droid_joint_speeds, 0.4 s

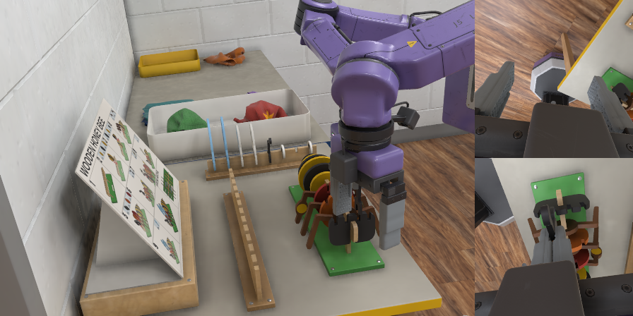R joints 110 38 72 116 -50 -94 31, 420 -93 197, 0 0 -100, 95 -31 0, 5. L joints 136 6 26 72 1 -84 48, 590 140 288, 0 0 -100, 0 -100 0, 94. Torso joints 714. Base. Camera 982 625 688, -36 -83 -42, -90 43 -10

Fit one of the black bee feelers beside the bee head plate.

[-0.10, -0.02, -0.07, -0.01, -0.16, 0.12, -0.02, 1.00, -0.01, 0.00, 0.00, -0.01, 0.00, 0.00, 0.00, 0.00, 0.000, 0.000, 0.000, 0.000]
